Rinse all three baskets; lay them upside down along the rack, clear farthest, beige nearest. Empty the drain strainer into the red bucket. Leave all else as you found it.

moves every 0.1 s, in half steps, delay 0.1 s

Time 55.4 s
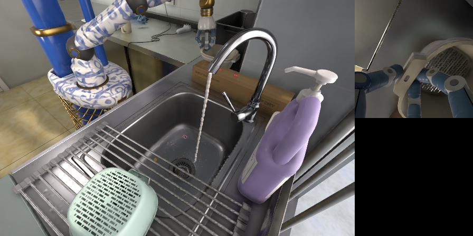C544 R541586474511599491580486441016t500475647i511507647m492506648e462529442

R498476500t500513495i485491492m514491490
R497468496500496500500t500524489i474484481m525484479
R497468494500490500500t500530483i469481472m530480471
R493472487500480500500t500529484m530481471
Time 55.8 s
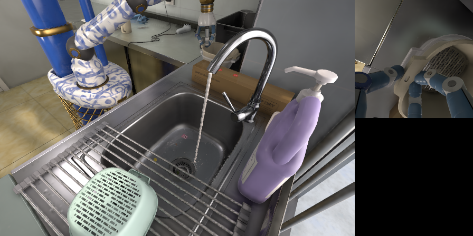C544 R541581474512599492581486443009t500477646i506505645m495505646e462528442

R488476480500470500500e490484469
R487478476500464500500
R489482474500462500500i471481473m529480471
R491490475500462500500
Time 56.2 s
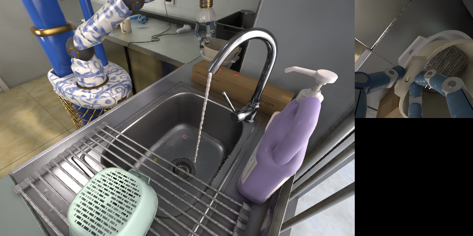C544 R539576470513599495591486462009t500478646i506505645m496505645e459525437

R493496473500464500500
R495504476500470500500
R495510483500476500500
R496516491500486500500
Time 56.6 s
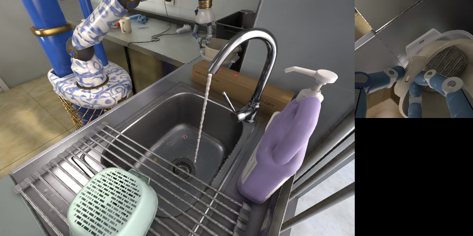C544 R537576465514599498598486485009t500478646i506505645m496505645e457522431

R499520496
R500514500
R500508500
hold
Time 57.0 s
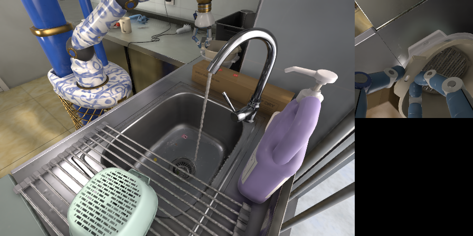C544 R537579465514599498598486489009t500478646i506505645m496505645e456522428

hold
R500502500500500498500t500522489i477485481m523484480
R500502500497500496500t500508497i491494495m509494495
R498500500497500494500t500499500i501500500m499500500
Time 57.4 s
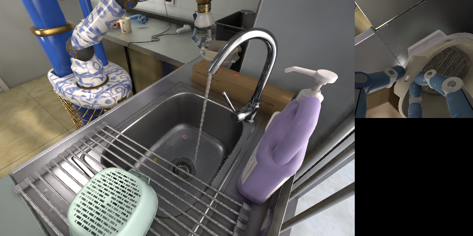C544 R537579465515599498598484489009t500477646i506505645m496505645e456522428

R498500500497500494500t500499500i501501500m499501500
R498500500497500494500t500499499i501501499m499501499
R498500500495500493500t500499499i501501499m499501499
R498498500494502491500t500495500i506503500m494503500
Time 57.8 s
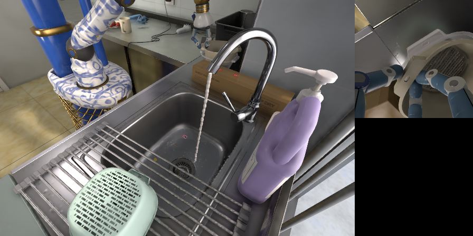C544 R537580465519598495597480489014t500475646i508507645m494507646e454520428

R498498502494502489500t500488501i515507501m484507501
R498498502491500485500t500490501i515507501m483507501
R496498503490502482500t500496500i512505501e477478498
R494498501489504474500t500502500
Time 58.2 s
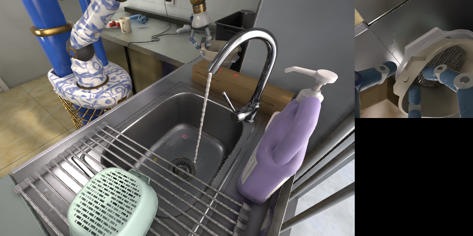C544 R537579465528595490595471490040t500464647i521513646m480513646e451516429

R494500501488506468500t500504500
R493500504485506464500t500504500
R493500504485508464500t500504500m499500500
R493500504487506464500t500503500
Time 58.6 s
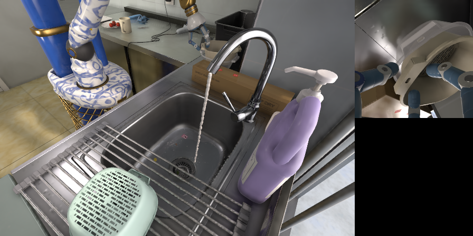C544 R536579465549585479585449491043t500469647i524514646m476515646e443509430

R494500501489506463500t500502500
R494502501491504463500
R496502501493502463500
R494502499495498462500e480488514
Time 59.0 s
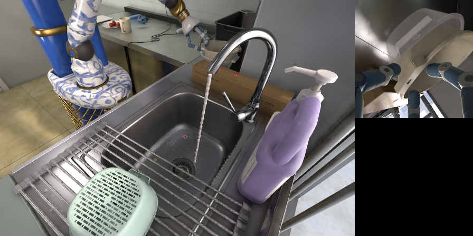C544 R536579465568567471569428493041t500471646i524514646m475514646e435504437

R494502499499496462500
R496502499501492461500
R496502499502490461500
R495502497503486463500
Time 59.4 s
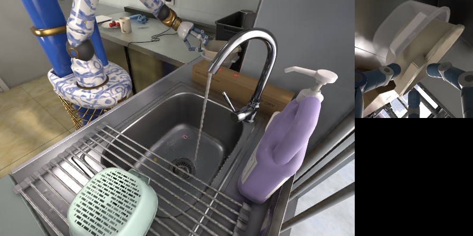C544 R535579465585546474547412496041t500471646i525514646m475514646e432502439

R497502496503484465500
R497504496503480465500
R497504496502480467500
R498502498502486477500
